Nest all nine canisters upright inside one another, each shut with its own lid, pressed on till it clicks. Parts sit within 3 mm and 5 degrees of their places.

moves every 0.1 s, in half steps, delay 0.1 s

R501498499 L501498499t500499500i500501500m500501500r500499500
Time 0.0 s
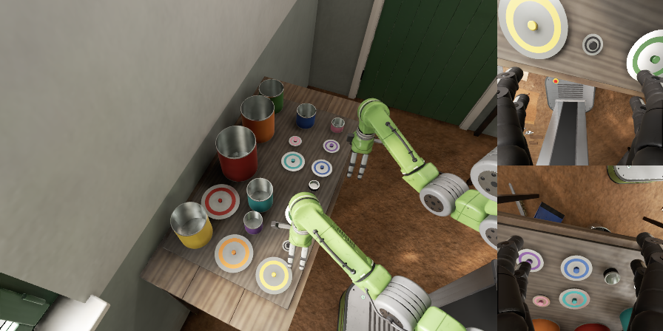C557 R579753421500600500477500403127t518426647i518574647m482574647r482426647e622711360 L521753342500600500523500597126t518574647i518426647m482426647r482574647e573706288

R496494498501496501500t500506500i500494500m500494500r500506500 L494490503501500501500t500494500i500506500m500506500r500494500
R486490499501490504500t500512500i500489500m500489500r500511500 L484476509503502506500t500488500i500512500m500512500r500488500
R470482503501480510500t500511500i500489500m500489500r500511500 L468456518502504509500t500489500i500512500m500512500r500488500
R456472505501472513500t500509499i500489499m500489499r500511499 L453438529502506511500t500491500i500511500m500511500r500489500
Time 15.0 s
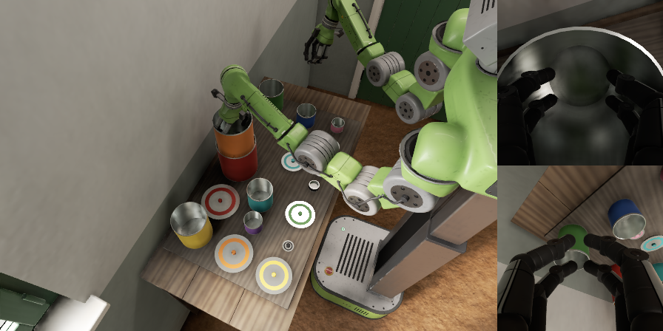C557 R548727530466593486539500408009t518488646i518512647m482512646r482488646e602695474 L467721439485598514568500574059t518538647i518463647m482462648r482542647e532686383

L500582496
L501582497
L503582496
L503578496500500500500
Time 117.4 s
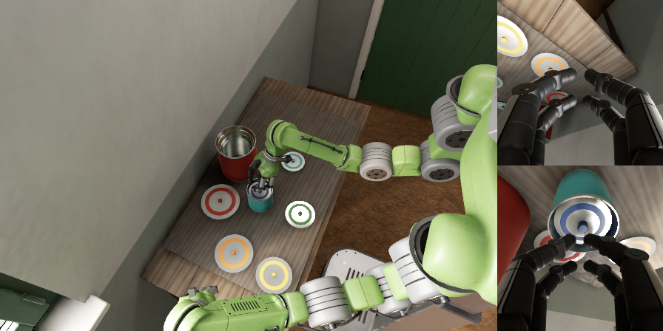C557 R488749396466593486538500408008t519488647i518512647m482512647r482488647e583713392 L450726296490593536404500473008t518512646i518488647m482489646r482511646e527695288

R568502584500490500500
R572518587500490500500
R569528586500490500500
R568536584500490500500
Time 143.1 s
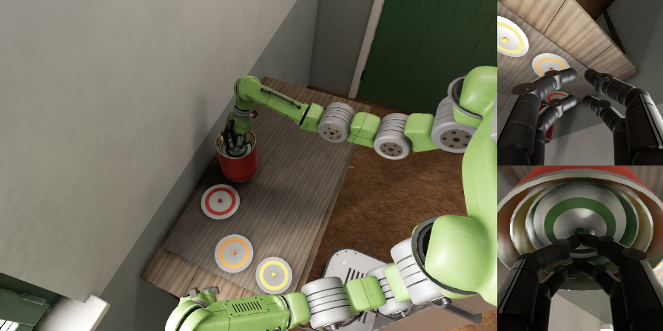C557 R466745435472593475570502429000t518494646i518510646m482505645r482495645e552695418 L451726296490593536404500473008t518512646i518488647m482489646r482511646e527695288

Ri500465478m500468478
hold
R506530499
R504520500
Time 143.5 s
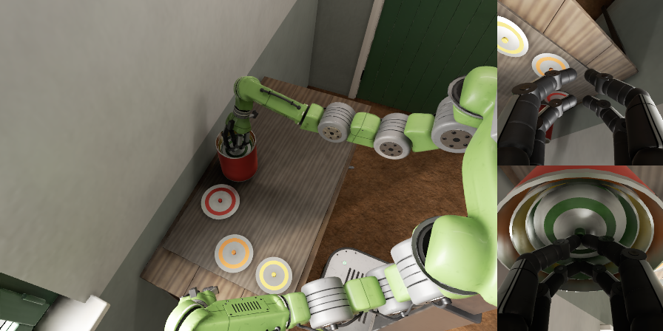C557 R466745435472593475570502429000t518494646i518510646m482504645r482495645e552695418 L450726296490593536404500474008t518512646i518488647m482489646r482511646e527695288

R503510501
R503500501
R503496501
hold
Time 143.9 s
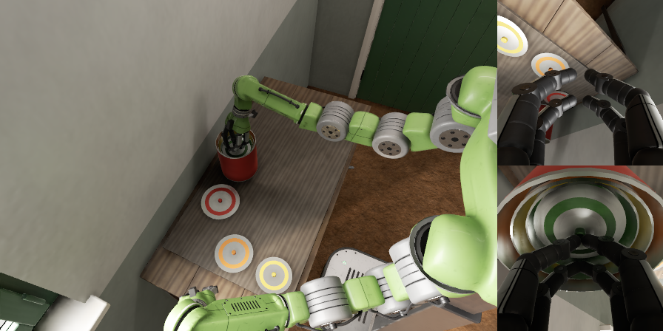C557 R466745435474593474571500429000t518494646i518510646m482504645r482495645e551694418 L450726296490593536404500473008t518512646i518488647m482489646r482511646e527695288

Rt501522487i500468480m500471481r500529481
Rt500516492i500476487m500479488r500521488
Rt500511495i500483492m500486493r500515493
hold
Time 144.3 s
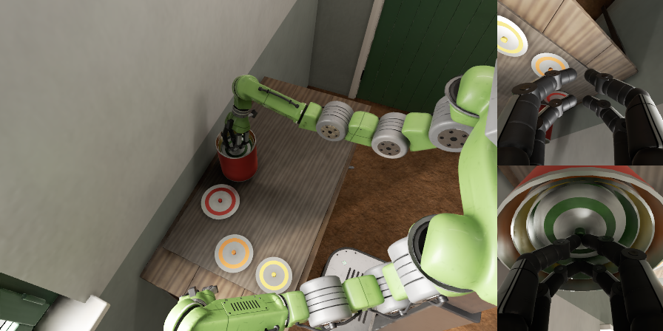C557 R466745435474593474571500429000t518494646i518510646m482504645r482495645e552694418 L450726296490593536404500473008t518512646i518488647m482489646r482511646e528695288

hold
R504496498
hold
Rt500513494i500481491m500483491r500517491
Rt501515492i500478488m500480488r500520488
Rt501517490i500474485m500476486r500524486
R506496499t500521488i500469481m500472482r500528482
Rt500523486i500467478m500469479r500531479
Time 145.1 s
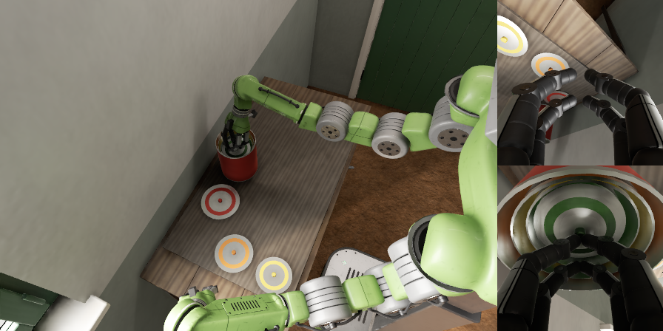C557 R465745435474593474571500429000t518494646i518510647m482505645r482495645e552694418 L450726296490593536404500473008t518512646i518488647m482489646r482511646e528694288

R506494499t500524485i500465477m500468478r500532478
R506496499
R506498499
R506502499
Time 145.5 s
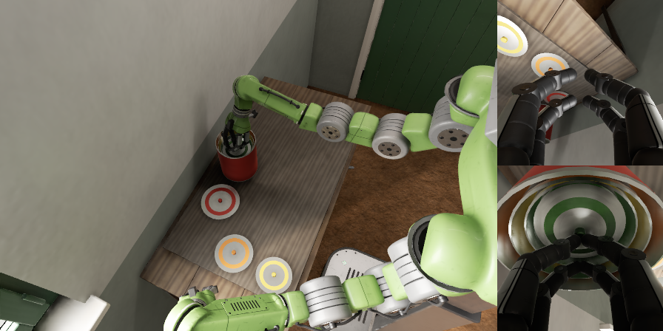C557 R466745435474593474570500429000t518494646i518509647m482504645r482495645e552694418 L450726296490593536404500473008t518512646i518488647m482489646r482511646e528694288

R504504500
Rt501519489i500472484m500475485r500525485
Rt501515492i500478488m500480489r500520489
Rt501517491i500474486m500477487r500523487
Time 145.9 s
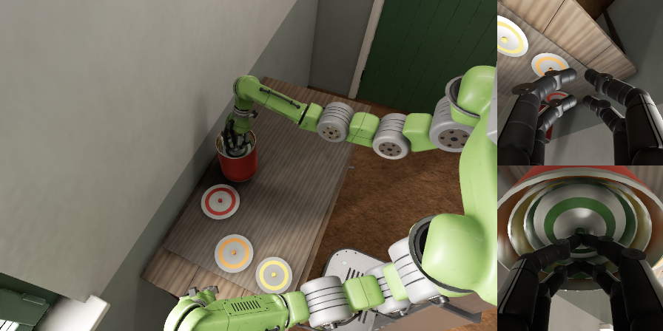C557 R466745435473593474571500429000t518494646i518510646m482505645r482495645e552695418 L450726296490593536404500473008t518512646i518488647m482489646r482511646e528695288

Rt500520489i500471483m500474484r500526484
Rt500521488i500470482m500472483r500527483
R504502500t500515491i500477487m500480488r500520488
R504500500t501503498i500491496m500495497r500506497
R504498500t501495500i500501500m500506501r500495501
R504496500t501494501i500503500m500507501r500494501
Rt500494501
R504492500
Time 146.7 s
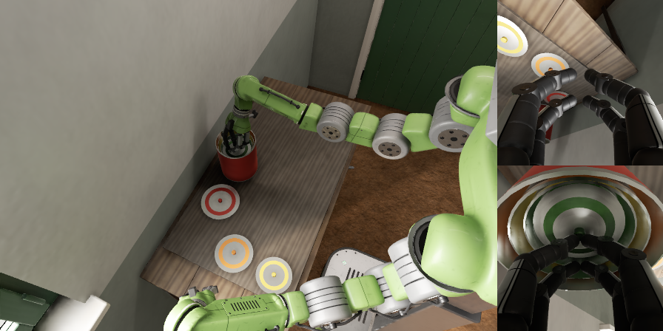C557 R466745435474593474570500429004t519491646i518510646m482509646r482491646e552694418 L450726296490593536404500473008t518512646i518488647m482489646r482511646e528695288

R504476500t500499500
R503458501t500501500
R503438501t500501500
R504424496
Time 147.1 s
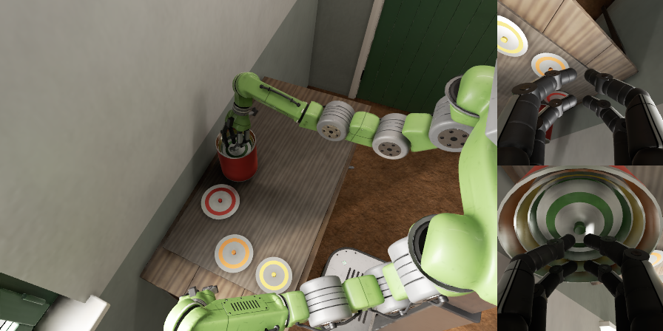C557 R466741435474593474570500429009t518487647i518512646m482512647r482488646e552693418 L450726296490593536404500473008t518512646i518488647m482489646r482511646e528695288

R509428482
R515446463
R522466436
R527478411
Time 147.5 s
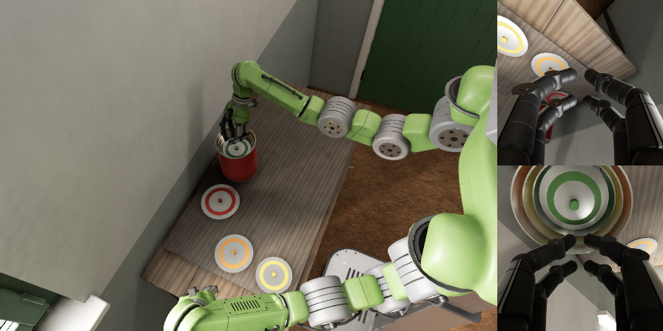C557 R467727432473593474570501429008t518488647i518512646m482512647r482488646e552688416 L450726296490593536404500473008t518512646i518488647m482489646r482511646e528695288

R531492396
R532502393
R533510395
R533516395
